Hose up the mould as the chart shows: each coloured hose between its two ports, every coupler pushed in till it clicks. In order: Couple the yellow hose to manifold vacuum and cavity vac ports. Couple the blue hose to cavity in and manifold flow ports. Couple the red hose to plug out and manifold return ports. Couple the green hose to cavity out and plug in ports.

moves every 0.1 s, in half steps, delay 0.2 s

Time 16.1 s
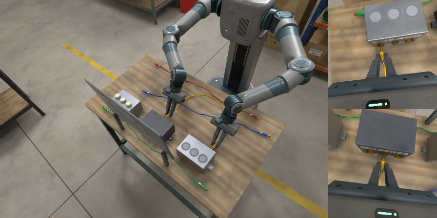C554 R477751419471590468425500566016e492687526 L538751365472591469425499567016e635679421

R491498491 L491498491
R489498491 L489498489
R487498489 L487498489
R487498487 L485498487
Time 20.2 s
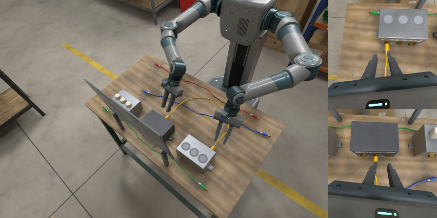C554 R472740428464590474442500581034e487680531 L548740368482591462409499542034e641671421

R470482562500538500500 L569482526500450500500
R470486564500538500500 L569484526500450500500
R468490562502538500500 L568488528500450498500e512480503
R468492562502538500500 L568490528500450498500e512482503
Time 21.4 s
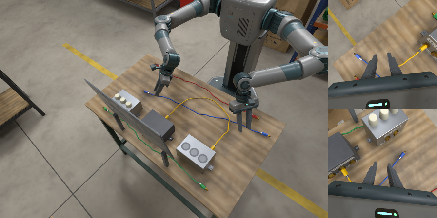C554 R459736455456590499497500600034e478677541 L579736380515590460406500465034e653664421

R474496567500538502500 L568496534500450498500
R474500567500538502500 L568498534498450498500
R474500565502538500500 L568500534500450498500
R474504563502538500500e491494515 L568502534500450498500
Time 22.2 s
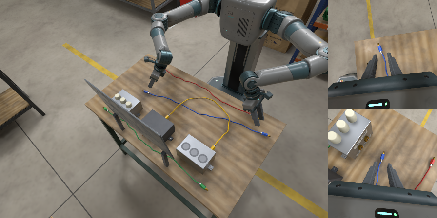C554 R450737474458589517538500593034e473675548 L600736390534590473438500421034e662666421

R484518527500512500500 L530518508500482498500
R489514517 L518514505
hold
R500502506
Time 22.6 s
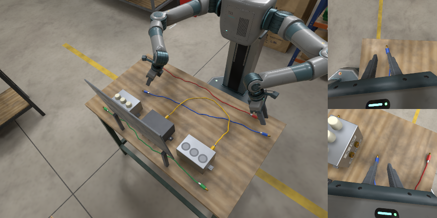C554 R447740480460589522548500588034e471677550 L607740392538590479451500413034e664668421

hold
hold
hold
R500498502 B501500500
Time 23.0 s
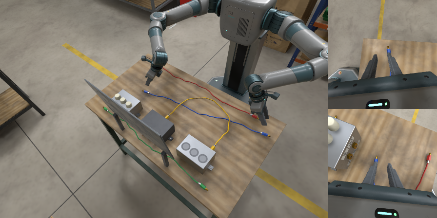C554 R447740480460589522548500588034e471677551 L607740392538590479452500412034e665668421

B507501500
B517502500
B523502500
B521502500
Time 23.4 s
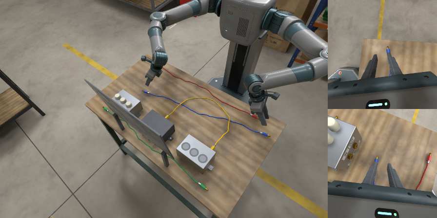C554 R445739477460589522548500588034e470677548 L605740389538590479452500412034e663668419

hold
hold
hold
hold
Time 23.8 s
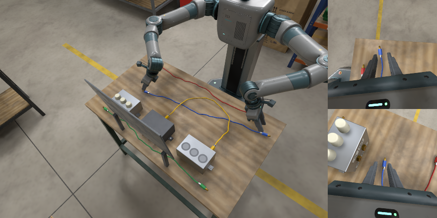C554 R441741472460589522548499588034e466677544 L602741384539590480452501412034e660668414

hold
hold
hold
hold
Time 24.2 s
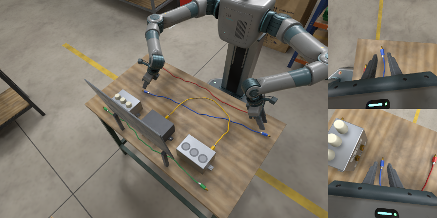C554 R442740473460589522548499588034e467677544 L602740385538590479452501412034e660668414

hold
hold
hold
hold
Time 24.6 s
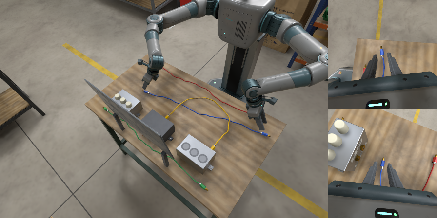C554 R442740473460589522548500588034e466677544 L603740385538590479452500412034e660668414

R502514504 L504514502
R506530506 L510530503
R503550510 L516548501500498500500
R497562510 L518560497
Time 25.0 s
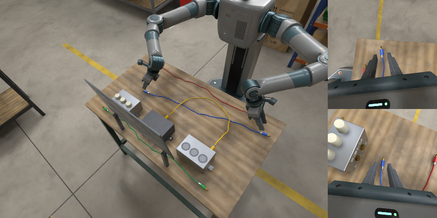C554 R442742473460589522548500588034e466678544 L603742385538590479452500412034e660669414

R489568513 L522568493
R483568515 L523568491
R481558515 L522558493
R483546513 L518544495
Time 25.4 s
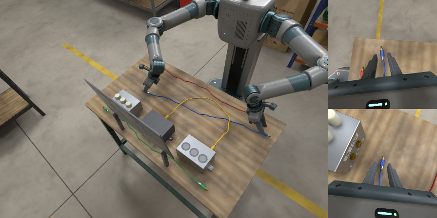C554 R441752475460589522548500588034e465683545 L606752384539590480452501412034e662674414

R487530509 L512530497
R494520506 L506518498
R498510504
hold
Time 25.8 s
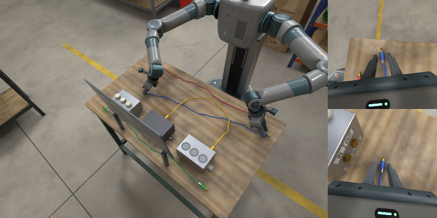C554 R439759476460589522548500588034e465687546 L608759383539590480452501412034e663677414

hold
L500498504
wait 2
R500500504500500500466 L500498502498500500466
hold
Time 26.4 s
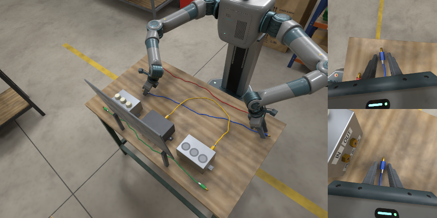C554 R439759476460589522548500588034e465687546 L608759383539590480452501412034e663677414

hold
R500498502
hold
hold
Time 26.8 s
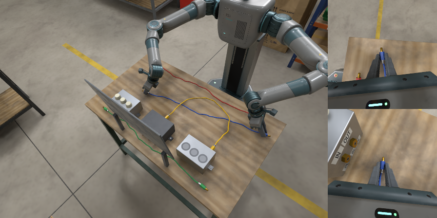C554 R439759476460589522548499588016e465687546 L608759383539590479452500412016e663677414

R504478496498498500500 L490476499500504500500
R507458490498494500500 L478456495500510500500
R511440481498484500500 L459438485500522502500e476466501
R516434473500474500500 L445432479500536500500
R520438465500466500500 L435434474500544500500
R522440461500462500500 L430440472500550500500
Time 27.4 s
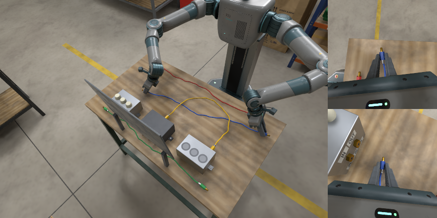C554 R440753474459589520544500590016e465683546 L605754381537590477447500416016e661673414

R527448460500462500500 L426448469500550500500
R529452456500462500500 L422452469498552502500
R533458454500462500500 L418456471498552502500
R535462450500462500500 L417460473498552502500
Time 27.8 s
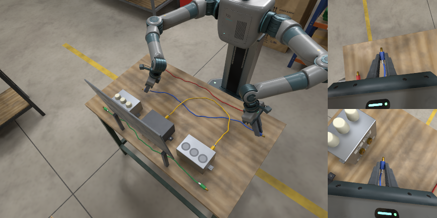C554 R444744467456589510522500597016e466678545 L592744376529590467424500435016e656669414

R539464448498462500500 L415464475500552500500
R541466444498462500500 L413466477500552500500
R548470443498462500500 L411468481500552500500e454488501
R552474439498462500500 L409472484498550502500e452490501
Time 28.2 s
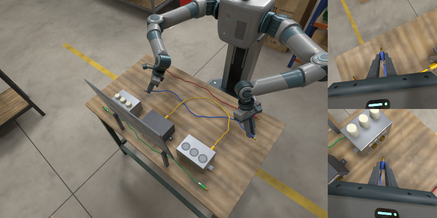C554 R449739459455589502504500600016e468675542 L581739371519590461410500456016e650667414

R558480435498462500500 L410478491498550502500e456492501
R562484434498462500500 L412484497498550502500e458498501
R566490434500462500500 L418490503500552502500e468500502
R566496434500462500500 L419496509500552502500
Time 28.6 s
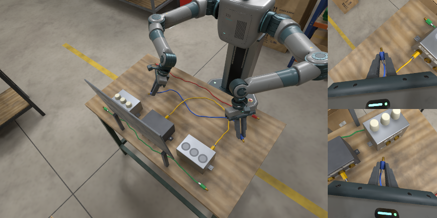C554 R457735449455589492484500599016e471673537 L566735368508590457402500482016e644665414

R566504436500462500500 L425502513500552502500
R566508436498462500500 L429508520500552502500
R566516438498462500500 L433514522500552500500
R566520438498462500500 L434520526500550500500
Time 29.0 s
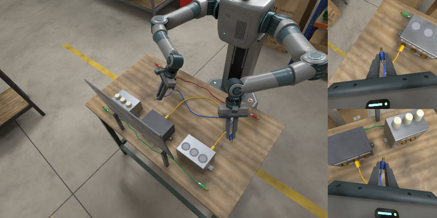C554 R469735437458589483461500592016e476674531 L552735370494590457401500514016e640665414

R564526438498460500500 L438526526500550500500
R562532440498462500500 L440530528500550502500
R560538440498462500500e530524466 L442536529500552502500
R556542439498462500500 L442540529500550502500
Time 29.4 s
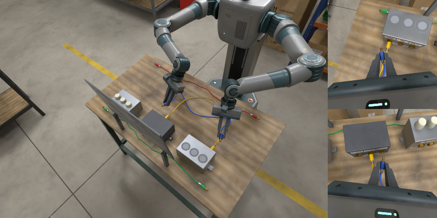C554 R478738428462589475445500583016e480677526 L543739373484590460407500537016e638669414

R548546441498466500500 L445544523500544502500
R537546444498474500500 L449548517500534500500
R523542455498484500500 L457542507498522500500
R510532467498490500500 L470534502498514500500
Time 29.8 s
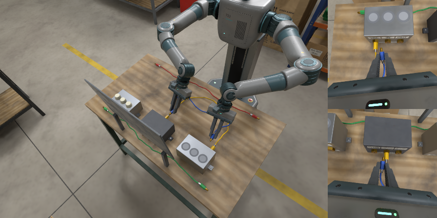C554 R486745418468589468429500571016e485681521 L535745376474590466420499560016e635674414

R503520482 L482518499
hold
R500500500
hold
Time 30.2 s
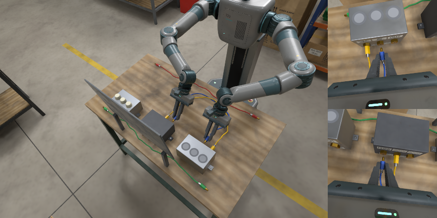C554 R488751412470589465425501567016e487684518 L530751376471590468425500566016e632676414

hold
hold
R498498500502500500500 L500498498
R494498496 L498500494
R492498494 L497500490
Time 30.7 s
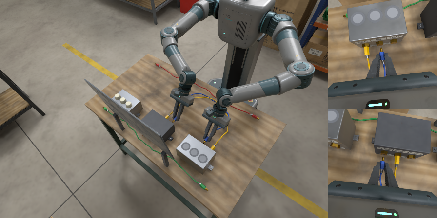C554 R488751412470589465425501567016e488684518 L529751376471590467425500566016e632677414

R491498491 L495498490500498500500
R488498493 L491496491
R490498493 L490496493
R490496493 L491496491500500500500
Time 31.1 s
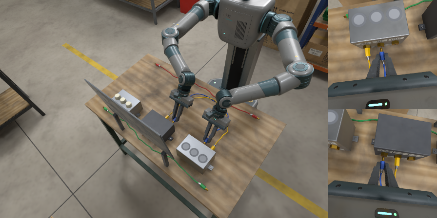C554 R487751410470589466425500566016e489684517 L529751374471590467425500566016e631677414

R491496491 L491498491e478502503
R489498491 L489498491e480498505
R489498489 L489498489e480500505
R487498489 L487498487
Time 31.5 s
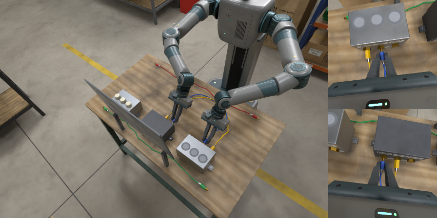C554 R485751409470590467425500566016e491684516 L527751373471590468425500566016e628677414

R487498487 L485498485
R487498487 L487498487
R483498485 L483498483
R481498483 L481498481
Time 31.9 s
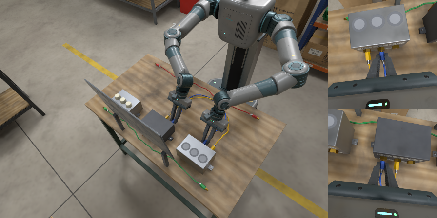C554 R484751408471590467425500567016e493685514 L526751372472591469425500566016e626677415

R479500479496500502500 L479498479
hold
L485498485
R487498487 L487498487
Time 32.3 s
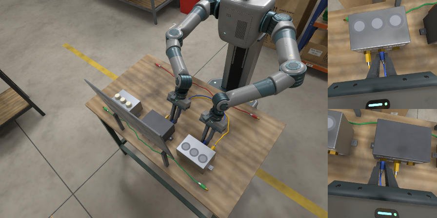C554 R484751407471590468426500567016e495686513 L526751371473591469425500566016e624678415

R491498491 L489498489
R492498496 L492498494
R496498500 L496498498
R500498502 L498498500
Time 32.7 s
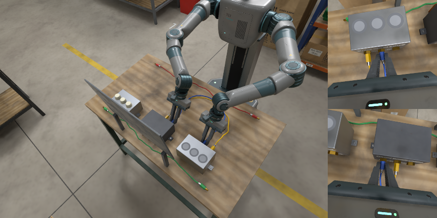C554 R484751407471590468426500567016e494686513 L526751371473591469425500566016e624678415

R502498506 L502498504
R504498506 L502498506
hold
hold
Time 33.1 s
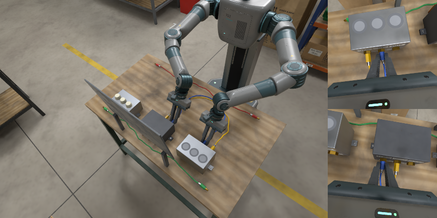C554 R484751407470589466425500567016e492685514 L526751371471590468425500566016e626677415

hold
R502498506500500500518 L502498504500500500518
hold
hold
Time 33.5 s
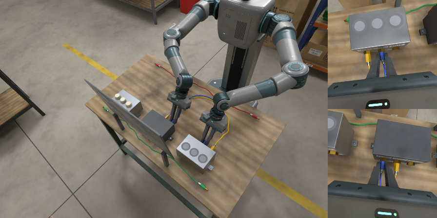C554 R484751407470589466425500567028e491685515 L526751371471590467425500566022e627677414

hold
hold
hold
R503478518500502500500 L506482508500498500500
R504458540500506500500 L515466517500496500500
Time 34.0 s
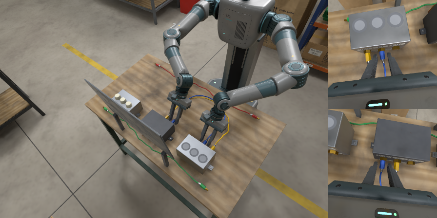C554 R484751408470589466425500567034e492685515 L526752371471590468425500566034e627677415

R500442574500518500500 L530450526500486500500
R492440604500530498500 L546444535500476500500
R482450623502542498500 L560450540500464500500
R476462633502546498500 L568458542500458500500
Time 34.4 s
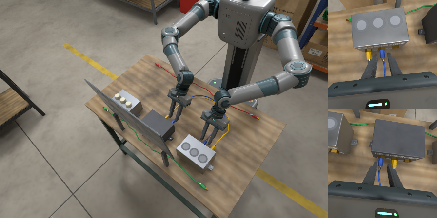C554 R484746414468589468429500570034e485680521 L529747373472590467422500563034e631673414

R474474637502548498500 L573468545500452498500
R472480639502550498500 L575474545502450498500
R469486640502550498500 L579480547502450498500e522474501
R469490642502550498500 L579484547502450498500
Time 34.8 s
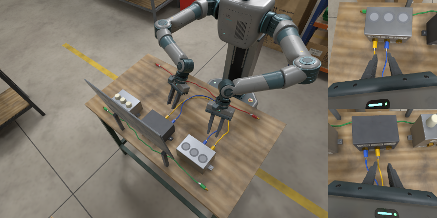C554 R481740434462589476448501585034e475675531 L539741379480590461410499544034e637669414

R469494642502550498500 L581490549500450498500
R469496642502550498500 L581494549500450498500
R471498641504550498500 L579498551502450498500
R471500641504550498500e462498570 L579500549502450498500
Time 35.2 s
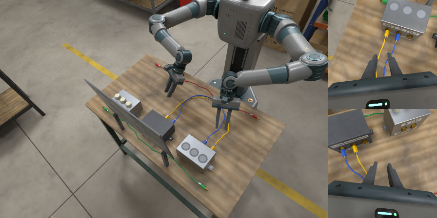C554 R476738456458590486472501596034e467674543 L551738387492590458402499518034e642665414

R471502641502550498500e466482572 L579500551502450500500
R473504641502550498500e467470578 L579502551502450500500
R473506641502550498500e469472580 L579504553502450500500
R475508641502550496500e473466583 L579506553502448498500
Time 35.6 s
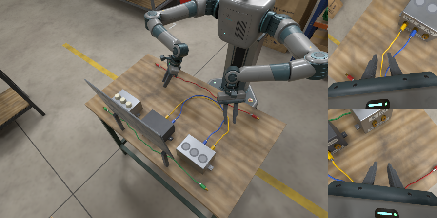C554 R471738477457590498498501600034e461672555 L564739394503591458400499491034e646665414

R475510641502550496500e475472585 L579508553502448498500
R477510641502550498500 L579510553500450498500
R477514641502550498500 L579514553500450498500
R478516639502550498500 L579516553502450498500e520506499
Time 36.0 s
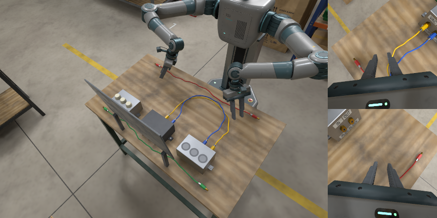C554 R467740499459591509524501597034e456667569 L576740402514591461407499464034e650665414

R478520639502550498500 L577520551502450498500
R478524635500548498500 L573522549502450500500
R481526619500544498500 L566528540502456500500
R484528597500536498500 L554528531500464500500
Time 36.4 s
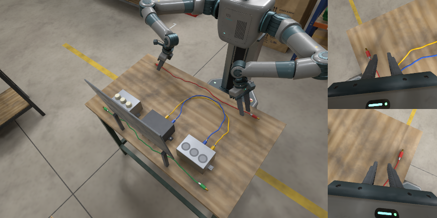C554 R464742520464591520549500587034e453670585 L588743410524591467420499440034e654666414

R488526569502526498500 L539526518500478498500
R489524547502516500500 L528522508500486498500
R492516528 L516516503
R497508514
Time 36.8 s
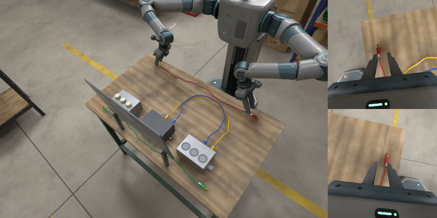C554 R461747536469591527565500576034e451673596 L597748415530591472433500426034e657669414

hold
R502500502
hold
hold
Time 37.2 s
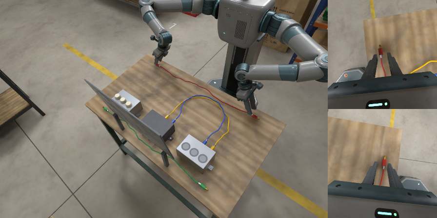C554 R460749537469591528566500575034e451674597 L598749415531591473434500425034e658670414

hold
hold
R502498500 L502498500
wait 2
R506510504e500498496 L510510499
R507522510500498500500 L518522499
R503536516 L526538494
R497544518 L529546492
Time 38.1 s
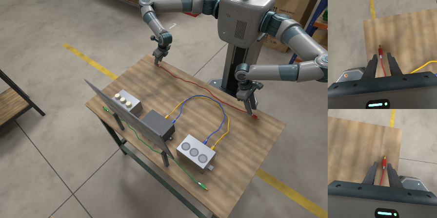C554 R460750538469591528566500575034e451674597 L598750414531591472434500425034e658671414

R491544517498498500500 L525544489
R489538515 L517536491
R493526510 L510526495
R496516506 L506516498e498502500
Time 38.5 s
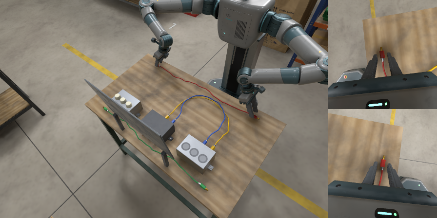C554 R460756540469591527566500575034e451677599 L602756413531591473434500425034e662675414

R500508502 Le496496500
L500502500
hold
hold
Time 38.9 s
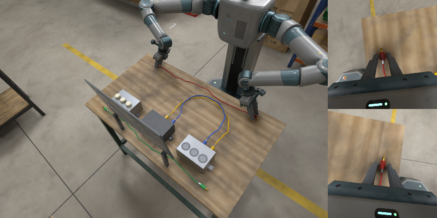C554 R459759541469591527565500576034e451679600 L603759412531591473434500425034e662675414

hold
R502498502500500500466 L502498502500500500466
hold
hold
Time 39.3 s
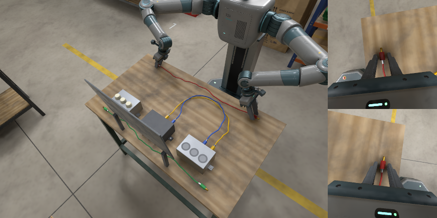C554 R459759540469591527565500576019e451679600 L603759412531591473434500425029e662675414

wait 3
R497480490500498500500 L488480497500502500500
R489460475500494500500 L473460490500506500500
R473438448500482500500 L439438480500518502500
R460428427500468500500 L412428473500532500500
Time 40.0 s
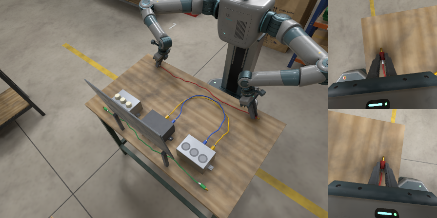C554 R459758540469591526565500576016e451678599 L602758412531591472433500426016e661674414

R447428411500458500500e505460456 L386426465500542500500
R442434402500452502500e507460452 L372432464500548500500
R438442400500450502500 L364440468498550502500
R438448400500450502500 L357448471498550502500
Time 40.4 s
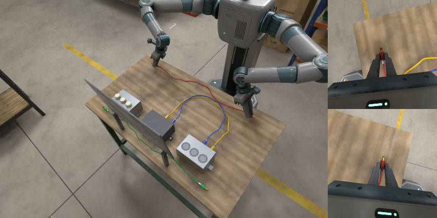C554 R451747526465591520549499587016e452672593 L586747407525591468420501440016e651668414

R438452400498450502500 L355454475498550502500e399474512
R440458402498450502500 L353460481498550502500
R442466406498450502500 L350464489498550502500
R445470411498450502500 L348468497498550502500
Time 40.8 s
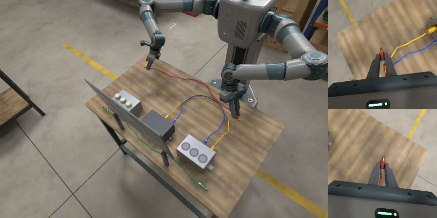C554 R442740512461591512527499596016e453668587 L566740402517591463408501460016e635664415

R451474415498450502500 L347474507500550502500
R455480421498450502500e506494468 L347480515500550502500
R462486426498450502500 L348486527500552502500
R466492432498450502500 L350492535498552502500
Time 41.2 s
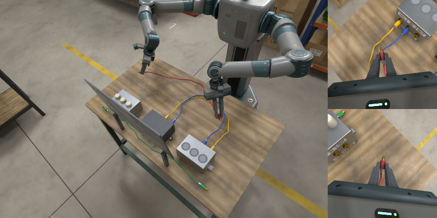C554 R433735497459591499497499600016e454667582 L539735402505591459401501490016e619662419

R472498438498450500500 L353500545498552502500e400510538
R477504443498450500500 L356504553498550504500e401514540
R483512449498450500500 L358512559500550504500e405518542
R487518453498452502500 L362518566500550504500
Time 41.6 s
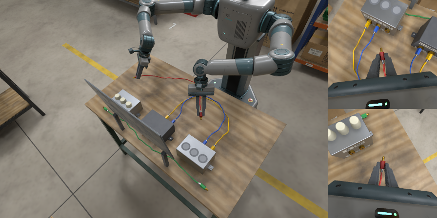C554 R427735486461591488470500595016e454668579 L515735408494591459402501518016e604663424

R493526457498452502500 L366528570500550502500
R494532460498450502500 L369536572500550502500
R498542462500450500500 L373544574500550502500
R500548462500452500500 L379552573500548502500
